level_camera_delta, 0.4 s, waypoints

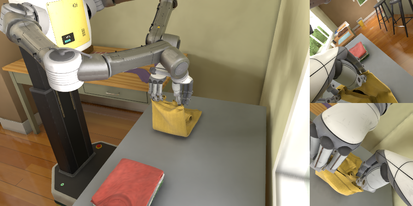R 76 512 830, -3 100 -6, 43 7 90, 0, tips 18 45 133, 25 61 135, 6 58 134, -12 55 131. L -20 511 876, -4 100 -8, 43 9 90, 0, tips 18 -46 132, 24 -62 135, 6 -62 135, -11 -58 131. Base. Camera 700, -3 53 85, 100 5 0

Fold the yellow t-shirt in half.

R508496517497500501500t501513495i498491497m500497499r500500500 L508497517495500502500t500490496i499508497m500503499r500500500 B500500500
